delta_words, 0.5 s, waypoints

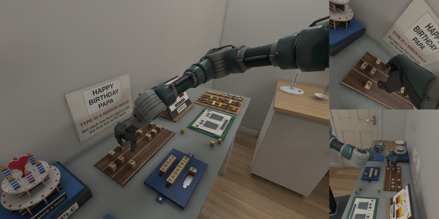R -135 411 443, 0 100 0, -84 0 54, 21, tips 15 22 124, 15 72 125, 7 44 74, -10 40 66, -22 40 59. Base. Camera 1284, 0 49 87, 100 -1 0

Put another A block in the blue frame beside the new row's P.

R left 64 down 18 away 17 tipaway 0 open 1t500499500i500499500m500500500r500500500l500500500
